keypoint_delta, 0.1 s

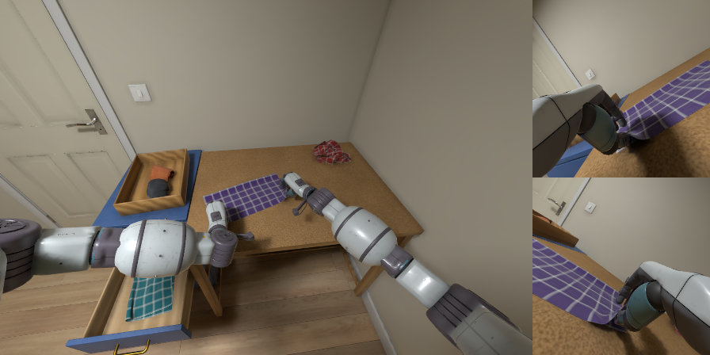R 91 671 682, -24 83 51, -37 -56 74, 14, tips 22 41 153, 30 76 154, 6 75 154. L -201 673 522, -22 83 52, 33 56 -76, 14, tips 21 -41 153, 30 -75 154, 6 -75 154. Base. Head -7 41. Camera 1506, 0 66 75, 100 0 0

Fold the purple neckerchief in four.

R505498491502502496499497503t500497500i500502500m500503500 L505497490501503496498498504t500503500i500497500m500497500
